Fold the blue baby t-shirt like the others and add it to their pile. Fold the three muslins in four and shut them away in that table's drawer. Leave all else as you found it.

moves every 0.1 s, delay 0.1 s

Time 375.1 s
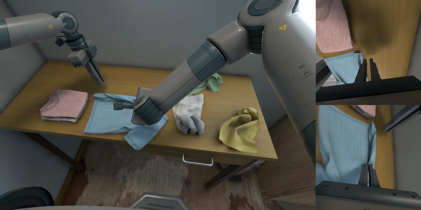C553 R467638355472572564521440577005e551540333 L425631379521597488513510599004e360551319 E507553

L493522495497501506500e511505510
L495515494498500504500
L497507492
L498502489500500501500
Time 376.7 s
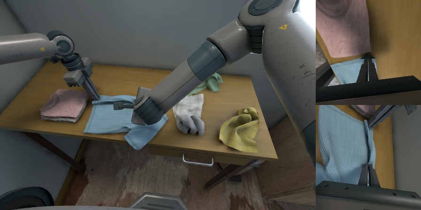C553 R467638355472572564521440577005e551540333 L421639362516598493513505599004e351553310 E507553

L499503483504499500500
L499502484
L499501484
L499500486
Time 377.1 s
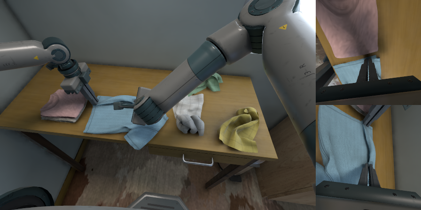C553 R467638355472572564521440577005e551540333 L420641357517599497512501599004e347554305 E507553

L500497488500500500510
L500484486
L499470482500500500516e491488488
L500461476e490486484
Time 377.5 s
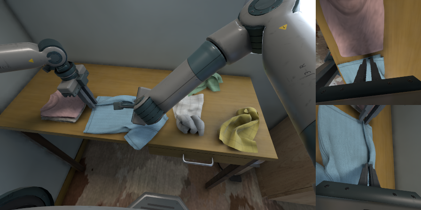C553 R467638355472572564521440577005e551540333 L420638352517599497512501599028e345553302 E507553

L502461474e491485485
L503473480
L502486489
hold
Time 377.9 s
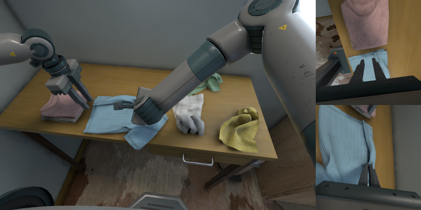C553 R467638355472572564521440577005e551540334 L420627345517599498512500599030e341549297 E507553

hold
hold
hold
R501500495501500500500
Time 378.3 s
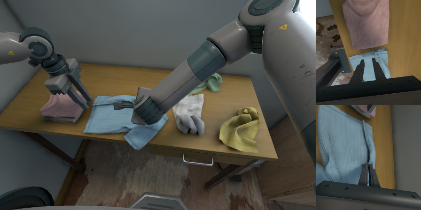C553 R467638355472572564521440577005e551540333 L420627345517599497512501599030e341548296 E507553

R501500491502501500500e492503500
R501501488503501500500
R501501488503501500510
R502499493
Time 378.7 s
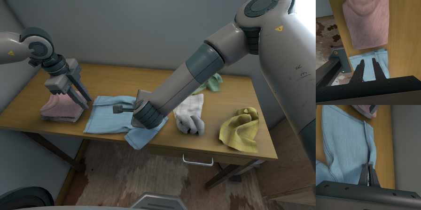C553 R467638352473571565522439576005e550541333 L420627345517599497512501599030e341548297 E507553

R502497499501500500515
R503495503
R503493503 L501499498
R505485497 L501499495501500501500
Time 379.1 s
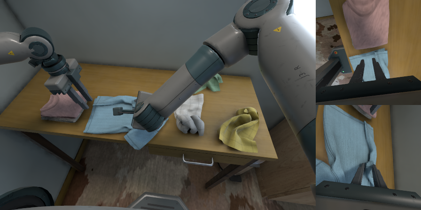C553 R468638352473570566522438575030e549541333 L420627345517599497512501599030e341548297 E507553

R507478488499500500500e506480498 L501498491501500502500
R508474479495499500500e508473496 L501498486501500503500
R508476472489498500500 L501499482501500505500
R507479470483497500500 L501501479500500505500
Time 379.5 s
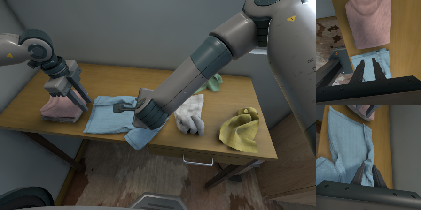C553 R470631348473572564522440577030e552535333 L420627342514599498512500599030e341548296 E507553

R506483469480497500503 L502503479500500506500
R505488468478497500500e519470492 L502504479500500506500
R503491468478496500500 L502506479501501506500
R502496467478496500500 L501507480501501505500
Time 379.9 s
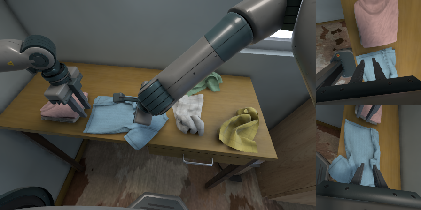C553 R471626338471585545519459589033e559525331 L420628335508600499512501599030e341548296 E507553

R502501467478496500500 L501509481501500504500
R502507466478497500500 L501510483500500504500
R501511467479497501500e507503500 L501512484500500504500
R500513471481497501500 L501511486500500503500
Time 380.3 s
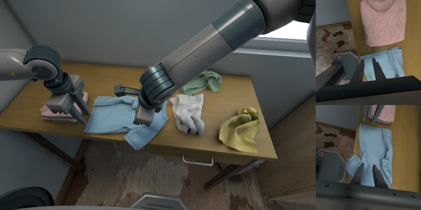C553 R472627327470593520515483598033e563520329 L421632329502600499512500599030e342550297 E507553

R500513476485497500500 L501510489500500502500
R500508484491499500500
L501502496
hold
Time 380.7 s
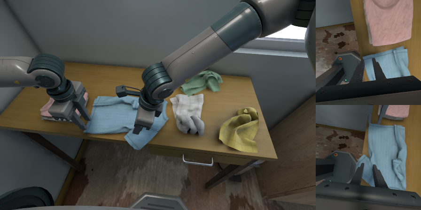C553 R472631320469595505512499599033e564523329 L421635326500600499512501599030e342551298 E507553

hold
R501500499
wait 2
R500505497500499499500 L500501499
R499511495499500498500 L500503499
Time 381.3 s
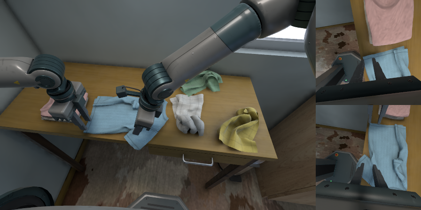C553 R472631320469595504512500599033e564523330 L421635326500600499512501599030e342551298 E507553

R499515493499500497500 L500504499
R498516494 L500504499
R499511496 L500503499
R500505497
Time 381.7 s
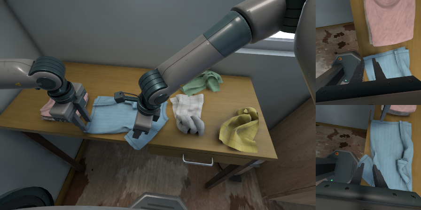C553 R471636318472596503512501599033e561526331 L420637326500600499512501599030e342552298 E507553

hold
hold
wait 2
R500502499 L501501499
R500504499 L501504499
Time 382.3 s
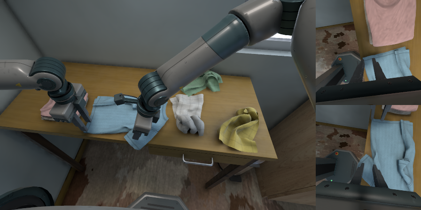C553 R471637318472596503512500599033e560528331 L420637326500600499512501599030e342552298 E507553

R500507499 L501507499
R500508499e494505501 L501509499
R500509498e494506501 L500510499
R500509498 L501510498
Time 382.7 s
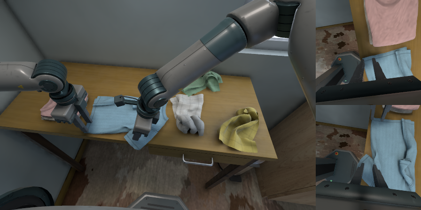C553 R471639318472596503512501599033e559529331 L420639326500600499512501599030e342553299 E507553

R500509498 L501509499
R500507499 L501507499
R501505499500500500497
R501502499500500499504 L501501499500500501497
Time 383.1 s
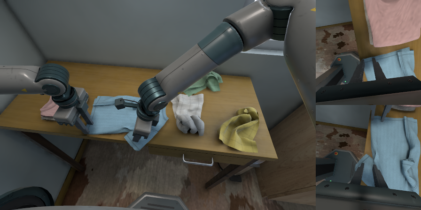C553 R470642317472596503512500599033e559531332 L420643326500600499512501599030e343554299 E507553

R501502500 L501500500
R501502501500500500505 L501500501500500500495
L501500502
R501502502500500500497 L501499502500500500497
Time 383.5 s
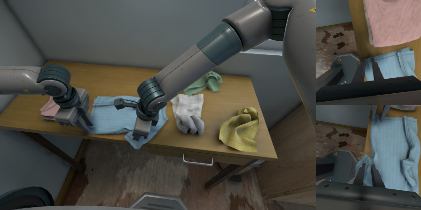C553 R470642318473596503512500599022e558531332 L420643326500600499513501599023e343555300 E507553

R501502502 L501499502
R501502503500500500495 L501499503500500500495
R501502503
R502502502500500500497 L501500502501500500496
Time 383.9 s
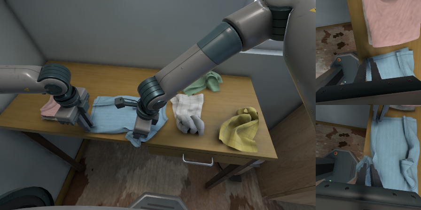C553 R470642319472596503512500599014e558531332 L420643327500600499513501599015e343555300 E507553

R502502502 L501500502
R502502503501500500494 L501499502500500500495
R502501504501500500494 L501499503500500500495
R502501504 L501499504
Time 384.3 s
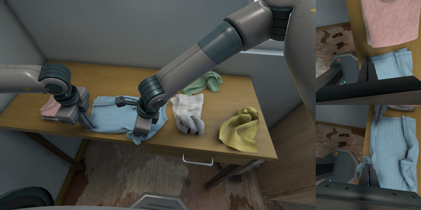C553 R470642320472596503512500599004e559531332 L420643328500600500512500599003e343555300 E507553

R502501503
L501499502
hold
hold
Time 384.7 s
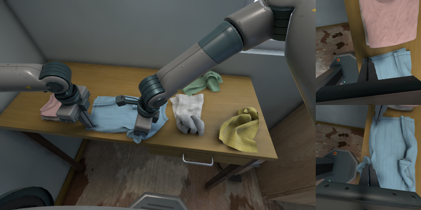C553 R471642321472596503512500599004e559531332 L421643329500600500513500599003e344555301 E507553

hold
hold
R501499500499500500500 L501498499499500500500
R501496500498500500500 L501496499498500501500
R501493501496500500500 L501494499496500501500
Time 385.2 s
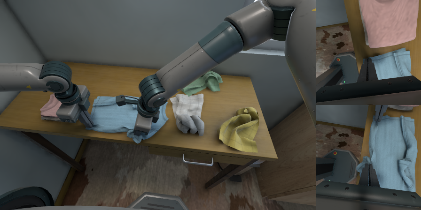C553 R471642321472596503512501599004e559531332 L421643329500600499513501599003e344555301 E507553

R501489501495499501500 L501493498495500501500e504493507
R501486501494499501500 L501491498494500501500
R501485501493499501500e508494498 L501490499493500501500
R501485501492499501500 L501490499492500501500
